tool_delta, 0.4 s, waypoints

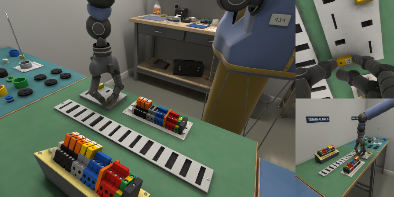R -134 375 542, 6 100 -4, 75 -1 66, 12, tips 0 -26 177, 15 23 178, -15 -7 164. Camera 418, 3 56 83, 100 -5 0

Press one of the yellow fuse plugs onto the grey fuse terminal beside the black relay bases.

R499500490500500500488t500506499i500490496m500500500
